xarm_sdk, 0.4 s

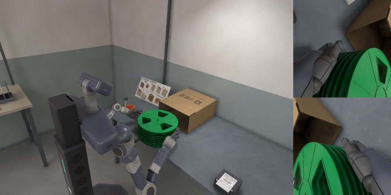R 550 -132 118, 35 93 -13, 72 -36 -59, 22, tips 56 104 74, 26 143 97, 6 138 116, -18 144 98, -40 123 85. L 549 158 117, 36 -93 -13, -72 -36 59, 27, tips 55 -104 74, 27 -144 97, 5 -147 108, -18 -146 96, -40 -123 85. Base. Camera -329 -833 996, 60 65 -46, 74 -67 2
right.set_servo_cartesian([550.3, -132.1, 117.8, -102.3, -52.8, -11.0])
right.set_gripper_position(194)
right.move_thumb(55.5, 103.7, 74.3)
right.move_index(26.5, 143.4, 96.9)
right.move_middle(6.4, 137.9, 116.1)
right.move_ring(-17.8, 144.2, 98.1)
right.move_little(-40.2, 123.0, 85.1)
left.set_servo_cartesian([548.7, 157.7, 116.8, 102.0, -52.6, 11.4])
left.set_gripper_position(237)
left.move_thumb(55.4, -103.8, 74.2)
left.move_index(27.0, -143.8, 96.6)
left.move_middle(5.5, -147.3, 108.1)
left.move_ring(-18.1, -145.9, 96.2)
left.move_little(-40.0, -123.3, 85.1)
base.move(0.0, 0.0, 0.0)

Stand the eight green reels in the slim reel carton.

right.set_servo_cartesian([559.6, -131.1, 117.8, -99.6, -74.6, -12.2])
right.set_gripper_position(261)
right.move_thumb(55.1, 103.9, 74.3)
right.move_index(26.3, 143.0, 97.4)
right.move_middle(4.3, 153.5, 101.6)
right.move_ring(-18.0, 144.3, 98.3)
left.set_servo_cartesian([557.3, 157.7, 116.4, 99.7, -74.8, 12.9])
left.set_gripper_position(259)
left.move_thumb(54.7, -104.4, 74.4)
left.move_index(26.9, -143.7, 96.7)
left.move_middle(4.4, -153.1, 102.5)
left.move_ring(-17.7, -145.4, 96.9)
left.move_little(-39.9, -123.8, 84.6)
base.move(0.0, 0.1, 0.0)
